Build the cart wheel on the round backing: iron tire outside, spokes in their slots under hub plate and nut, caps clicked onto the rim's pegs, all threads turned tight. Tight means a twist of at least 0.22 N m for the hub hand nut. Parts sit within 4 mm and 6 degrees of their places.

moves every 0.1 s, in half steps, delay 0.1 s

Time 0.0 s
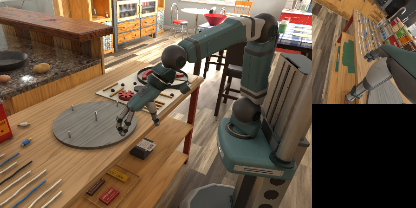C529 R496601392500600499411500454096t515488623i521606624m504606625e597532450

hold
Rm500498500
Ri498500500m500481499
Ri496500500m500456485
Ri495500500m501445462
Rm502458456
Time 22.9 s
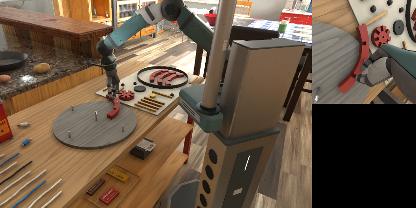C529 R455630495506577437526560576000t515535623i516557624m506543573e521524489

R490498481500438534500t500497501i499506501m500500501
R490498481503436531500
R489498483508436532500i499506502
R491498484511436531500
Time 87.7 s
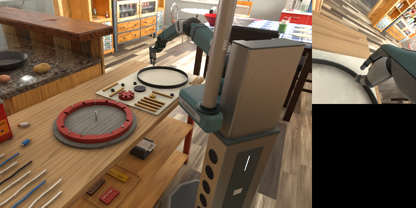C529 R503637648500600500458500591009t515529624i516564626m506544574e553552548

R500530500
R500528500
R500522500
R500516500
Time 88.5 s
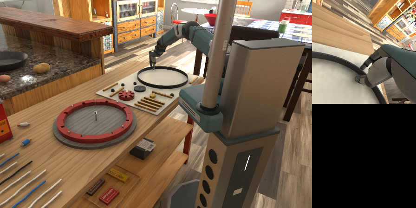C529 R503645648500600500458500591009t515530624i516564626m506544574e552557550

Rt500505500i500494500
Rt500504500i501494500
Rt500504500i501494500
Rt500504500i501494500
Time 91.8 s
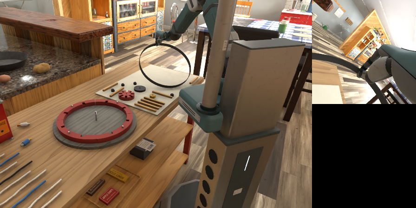C529 R509596634476581553466442574000t515540624i517551625m506545563e563513525

R529422434519500508500
R532426429512500504500
R534432425
R534438421
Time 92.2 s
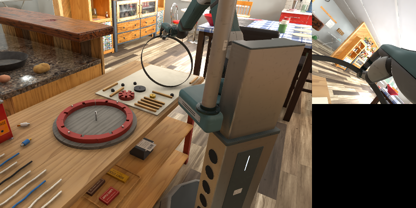C529 R516579621471571564470430565000t515540624i517551625m506545563e570502511

R533436422i509462474
R529430434
R512426440498496499500t506541476i508464476
R487434441498492499500
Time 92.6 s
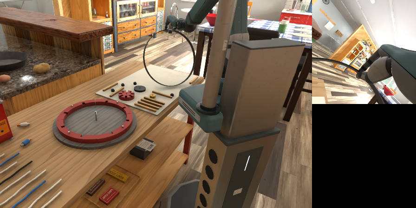C529 R523565605471570565471429564000t516537624i517550625m506545563e579494491

R464452433498486499500
R450476421498482499500
R445492413496480498500
R442500410496478498500
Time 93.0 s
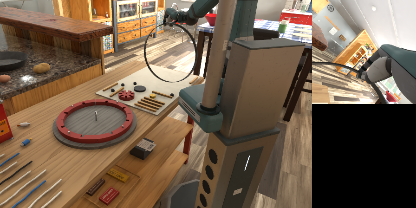C529 R517556591465570563466428561000t515537624i517549625m506545563e584492477

R441500407496478498500
R443498408498476499500
R443498408498476499500
R444498406496476498500
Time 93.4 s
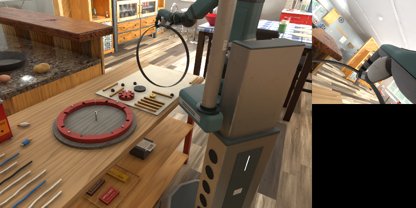C529 R505556572456570557456428555000t515537624i517549625m506545563e589492470

R445498404496474498500
R445498404496474498500
R445498404496474498500
R445498404498474499500
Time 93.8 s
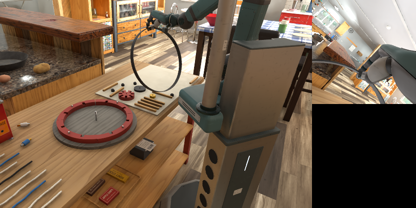C529 R494556553447570548448429546000t515537624i517549625m506545563e595493466

R447498401498472499500
R448500399496472498500t507542475i508465477
R449498402496472498500
R449498402498472499500
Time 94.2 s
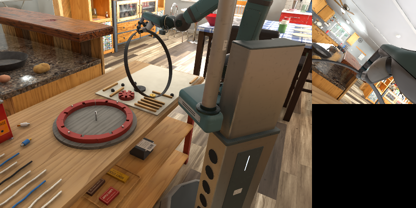C529 R483556533439570538440429536000t515537624i517549625m506545563e598493467

R451498401498472499500
R452498399497472496500
R453498397497472496500
R456498397499472497500
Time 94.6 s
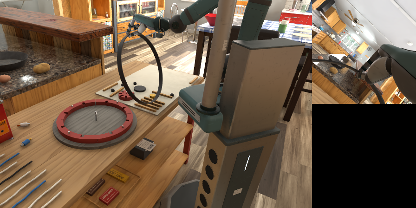C529 R473556513433570525434429524000t516537624i517549625m506545563e599493469

R458498398498474499500
R458498398498474499500
R459498398499474497500
R463498400499476497500
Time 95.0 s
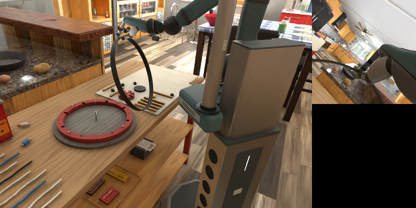C529 R465556492430570513431428512000t516537624i517549625m506545563e595492473

R470498413499480497500
R478498431499484497500
R488498455499490497500
R496496478
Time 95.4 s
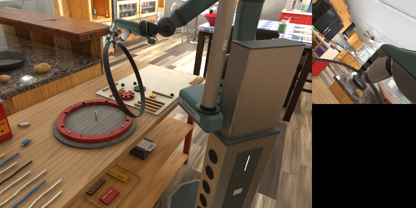C529 R458556475429570503430429502000t516537624i517549625m506545563e590492474

hold
hold
hold
R500498500500500496500t507543474i508466478
